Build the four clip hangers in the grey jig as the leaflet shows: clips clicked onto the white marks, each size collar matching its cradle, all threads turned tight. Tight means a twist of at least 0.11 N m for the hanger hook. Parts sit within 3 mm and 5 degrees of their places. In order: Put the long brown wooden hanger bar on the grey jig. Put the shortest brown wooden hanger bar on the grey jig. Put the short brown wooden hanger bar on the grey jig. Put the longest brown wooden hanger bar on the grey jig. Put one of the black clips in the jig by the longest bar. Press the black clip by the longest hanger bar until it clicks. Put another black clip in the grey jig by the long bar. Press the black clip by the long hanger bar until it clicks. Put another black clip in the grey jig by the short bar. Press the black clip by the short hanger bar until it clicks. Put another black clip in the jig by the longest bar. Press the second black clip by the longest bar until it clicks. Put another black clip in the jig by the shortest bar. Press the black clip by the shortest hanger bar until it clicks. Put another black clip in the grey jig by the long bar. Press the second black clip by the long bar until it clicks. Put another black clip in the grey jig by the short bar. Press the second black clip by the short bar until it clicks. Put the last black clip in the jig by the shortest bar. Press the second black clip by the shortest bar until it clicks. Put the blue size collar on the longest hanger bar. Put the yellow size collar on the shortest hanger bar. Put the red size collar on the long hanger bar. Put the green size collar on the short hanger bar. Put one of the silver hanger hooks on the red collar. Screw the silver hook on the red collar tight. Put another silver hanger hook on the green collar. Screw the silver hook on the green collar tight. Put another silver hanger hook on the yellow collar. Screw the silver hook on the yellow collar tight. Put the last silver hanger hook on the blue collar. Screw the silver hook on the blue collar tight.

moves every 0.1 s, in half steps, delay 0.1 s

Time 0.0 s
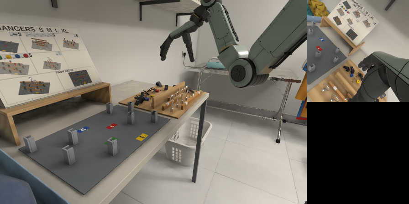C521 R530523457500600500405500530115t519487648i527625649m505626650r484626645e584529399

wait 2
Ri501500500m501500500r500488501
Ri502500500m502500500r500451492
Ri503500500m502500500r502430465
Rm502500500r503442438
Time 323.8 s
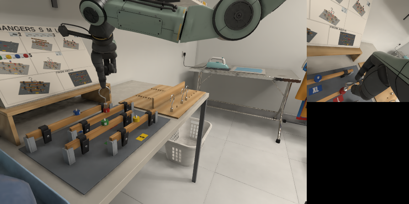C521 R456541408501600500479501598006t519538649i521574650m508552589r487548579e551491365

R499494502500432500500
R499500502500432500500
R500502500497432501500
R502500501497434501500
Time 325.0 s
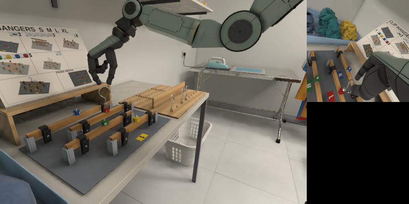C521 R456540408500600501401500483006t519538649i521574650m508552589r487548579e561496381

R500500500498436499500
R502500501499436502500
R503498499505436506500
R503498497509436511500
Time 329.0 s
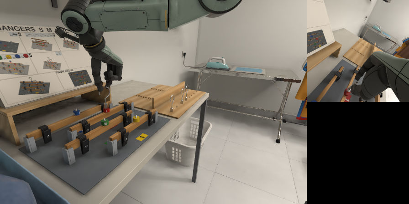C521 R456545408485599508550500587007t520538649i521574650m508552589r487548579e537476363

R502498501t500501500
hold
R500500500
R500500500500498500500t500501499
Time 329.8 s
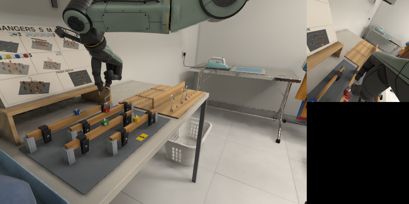C521 R456545408487599506539500592005t520539648i521574650m508552589r487548579e541481363

R493490502495438475500
R496492501499442485500
R500490500501444498500
R502490501499440502500
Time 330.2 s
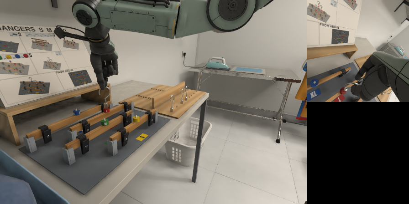C521 R456542408501600500496500600007t520538648i521574650m508552589r487548579e546487364

R504488501499436502500
R502490501499432502500
R500498500499430502500
R497500501499432502500
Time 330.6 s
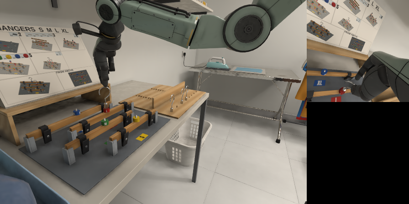C521 R456540408500600500449500586007t520538648i521574650m508552589r487548579e558497366

R499500502499434502500
R500500500497434501500
R500500500497436501500
R499502502497436501500
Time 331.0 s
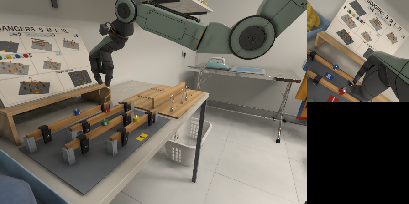C521 R456540408500600500413500549007t520538648i521574650m508552589r487548579e564501371

R500502500498436499500
R500500500498436499500
R498500499497436501500
R500500500497434501500
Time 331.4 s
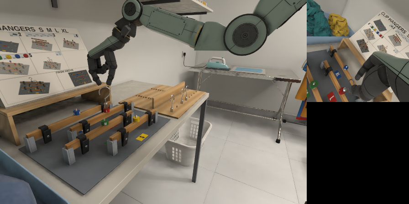C521 R456540408500600501400500503007t520538648i521574650m508552589r487548579e563499378

R499500502498432499500
R499500502498434499500
R500498500498436499500
R503498499501436503500
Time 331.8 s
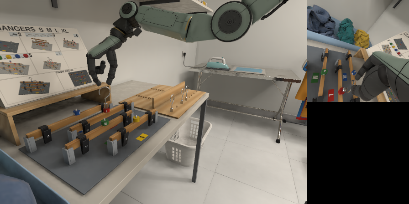C521 R456540408500600501411500454007t520538648i521574650m508552589r487548579e556490387

R503498497508436509500
R506500495512436516500
R508500496512436521500
R506508500514438530500
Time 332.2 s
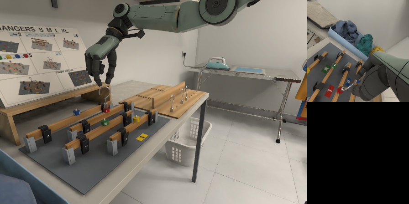C521 R456540408492600505444499417007t520538648i521574650m508552589r487548579e549479392

R508522501514446536500
R506524500506478514500
R498518499495514484500
R491508501490542474500
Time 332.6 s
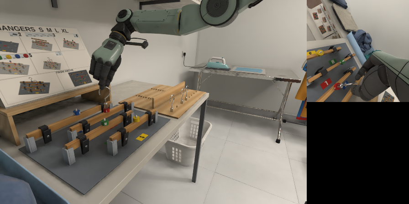C521 R457544408471595507476500403007t520538648i521574650m508552589r487548579e550480393

R491504501489560475500
R496502501486566477500
R496498501484564478500
R497500503488560486500
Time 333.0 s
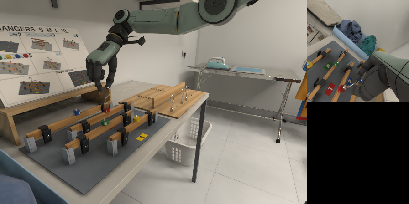C521 R456545408493600504440499420007t520537648i521575650m508552589r487548579e549480392

R497500501495556494500
R501502498500556500500i500499500
R503500499500562500500t500501501
R503500499500566500500
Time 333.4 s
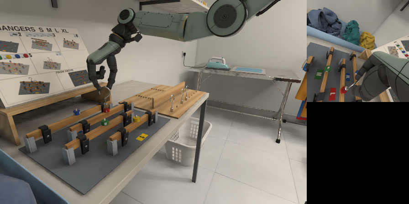C521 R455545408500600499411500454007t519537648i521575650m508552589r487548579e556490387

R500502500502566501500t500502500
R500502500502566501500
R500502500502564501500
R501502498502562501500
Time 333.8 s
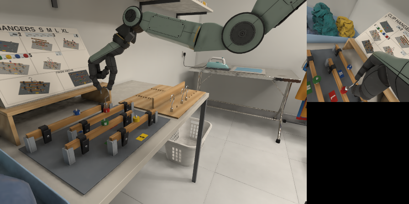C521 R456545408500600499400500504007t519538649i521575650m508552589r487548579e564499378

R501502498503562499500
R500502500503564499500
R500502500503564499500t501501500
R501502498501564498500
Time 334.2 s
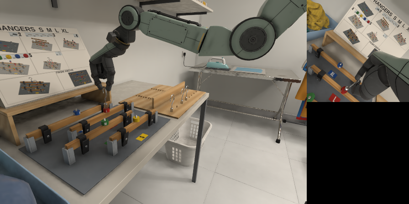C521 R456545408500600499410500544006t519538649i521575650m508552589r487548579e565502371

R499500497501564498500
R500500500503566499500i499499500
R500500500503568499500
R501502498501570496500
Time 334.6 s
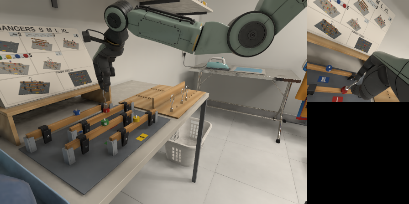C521 R456545408499600499448500585006t519538649i521574650m508552589r487548579e559499366

R501500498501568496500
R500500500501562496500t501500499
R500500500500558500500
R504500499503560516500
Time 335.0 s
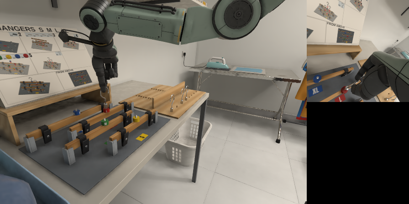C521 R456546408499600499496501600006t519539649i521574650m508552589r487548579e547488364

R508500496506560527500
R508500496506554521500t501501500
R503500499503546509500
R500500500501532503500i499500499
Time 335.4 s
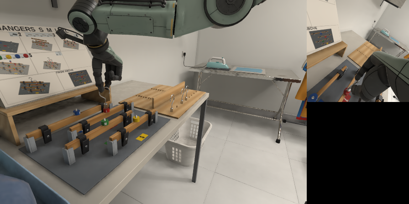C521 R456546408485599506539501592006t519538648i521574650m508552589r487548579e542482363

Rt501501501i500500499
hold
R503498499500500500500
hold
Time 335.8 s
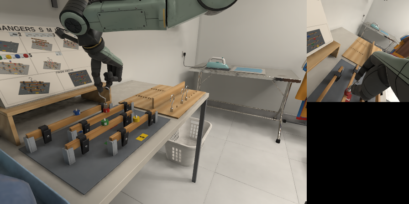C521 R456546408485599508551500586006t520538649i521574650m508552589r487548579e537475363

hold
R497496503499480496500
R497492503498462493500
R499490504496450486500t500500499
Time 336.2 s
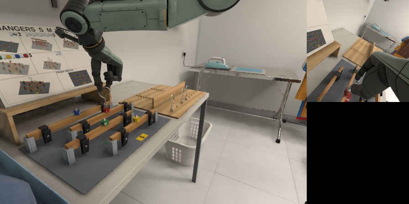C521 R456545408486599507546500589006t520539649i521574650m508552589r487548579e538477363

R497488503495442477500i500500501
R495490503495440477500t499499500
R496492501498442487500
R500492500501444496500
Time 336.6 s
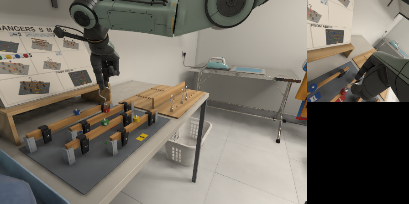C521 R456543408499600500506500600006t520538648i521574650m508552589r487548579e544484364

R503490499499440502500
R504488501499434502500
R501492503499432502500
R499498502499430502500
